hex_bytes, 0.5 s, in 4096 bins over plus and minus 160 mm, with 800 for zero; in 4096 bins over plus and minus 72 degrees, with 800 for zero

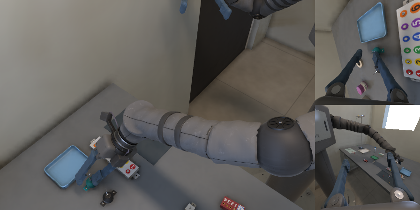R 139 515 785, 11 7 -99, -96 -23 -12, 124. L -195 778 382, -62 74 -24, 69 67 28, 36. Camera 831, 0 77 64, 100 1 0

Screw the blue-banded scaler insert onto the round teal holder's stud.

8008007FF80080080000082C81780A78E79C3A9B5A
